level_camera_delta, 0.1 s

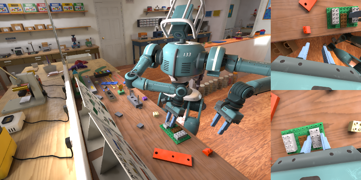R 169 555 645, -30 94 -15, -43 0 90, 30. L 364 484 512, -32 95 -3, -12 -1 99, 43. Base. Camera 583, -3 45 89, 100 6 0

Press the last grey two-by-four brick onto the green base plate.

R500500500500500500471 L500500500 B500500500
